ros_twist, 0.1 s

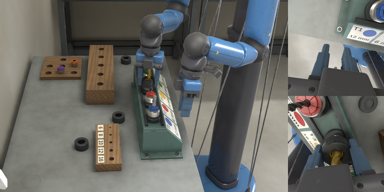R 356 12 158, 0 0 -100, 78 -63 0, 49. L 377 268 197, 10 2 -99, -39 -92 -6, 26. Base. Camera 1051 1127 947, -44 -72 -54, -87 50 4

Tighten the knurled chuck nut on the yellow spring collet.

right_twist: {linear: {x: 0.000, y: 0.000, z: 0.000}, angular: {x: 0.00, y: 0.00, z: -2.08}}
right_gripper: {position: 0.039}
left_twist: {linear: {x: 0.000, y: 0.000, z: 0.000}, angular: {x: 0.00, y: 0.00, z: 0.00}}
left_gripper: {position: 0.026}
cmd_vel: {linear: {x: 0.000, y: 0.000}, angular: {z: 0.00}}
